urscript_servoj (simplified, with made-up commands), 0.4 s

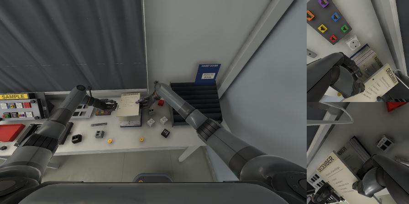R joints 43 12 -36 64 80 -70 106, 591 111 149, -20 98 -6, 8 -5 -100, 0, tips 17 39 123, 24 56 124, 6 54 124, -13 53 121. L joints 27 43 -15 61 101 -84 85, 594 281 141, 7 -100 0, -6 0 100, 16, tips 17 -31 124, 25 -63 125, 6 -62 125, -14 -63 121. Torso joints 722. Base. Head 0 50. Camera 127 0 722, 64 0 -77, 0 -100 0
right: servoj([0.7440, 0.2046, -0.6277, 1.1166, 1.3935, -1.2194, 1.8456])
right: rq_move(255)
right: set_thumb([0.017, 0.039, 0.123])
right: set_index([0.024, 0.056, 0.124])
right: set_middle([0.006, 0.054, 0.124])
right: set_ring([-0.013, 0.053, 0.121])
left: servoj([0.4757, 0.7545, -0.2628, 1.0634, 1.7565, -1.4574, 1.4757])
left: rq_move(214)
left: set_thumb([0.017, -0.031, 0.124])
left: set_index([0.025, -0.063, 0.125])
left: set_middle([0.006, -0.062, 0.125])
left: set_ring([-0.014, -0.063, 0.121])
set_torso([0.722])
set_base([0.000, 0.000, 0.0000])
set_head([-0.0016, 0.8803])

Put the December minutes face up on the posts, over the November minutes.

right: servoj([0.7574, 0.1968, -0.6416, 1.0922, 1.3808, -1.2223, 1.8423])
right: set_thumb([0.021, 0.069, 0.108])
right: set_index([0.023, 0.037, 0.116])
right: set_middle([0.006, 0.045, 0.119])
right: set_ring([-0.013, 0.050, 0.119])
left: servoj([0.5347, 0.7340, -0.3205, 0.9858, 1.6998, -1.4744, 1.4925])
left: rq_move(213)
left: set_thumb([0.017, -0.030, 0.123])
set_base([0.000, 0.000, -0.0001])
